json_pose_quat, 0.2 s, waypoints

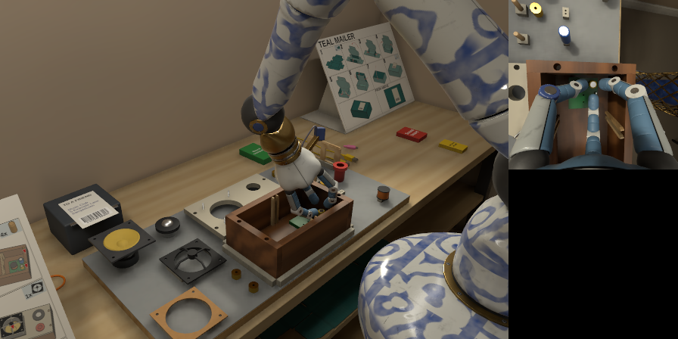R 431 -64 82, -17 -47 -87, -90 43 -6, 20, tips 0 -18 146, 16 9 147, -15 9 146. Base. Camera -30 545 584, 64 -60 -49, -68 -73 0
{"arm": {"position": [0.431, -0.064, 0.082], "rotation": [0.200, 0.507, -0.823, 0.161], "gripper": 0.020, "thumb": [0.000, -0.018, 0.146], "index": [0.016, 0.009, 0.147], "middle": [-0.015, 0.009, 0.146]}, "base": [0.000, 0.000, 0.000]}

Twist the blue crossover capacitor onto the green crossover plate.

{"arm": {"position": [0.431, -0.064, 0.090], "rotation": [0.195, 0.506, -0.825, 0.158], "gripper": 0.022, "thumb": [0.000, -0.017, 0.146], "index": [0.017, 0.010, 0.147], "middle": [-0.016, 0.009, 0.146]}}
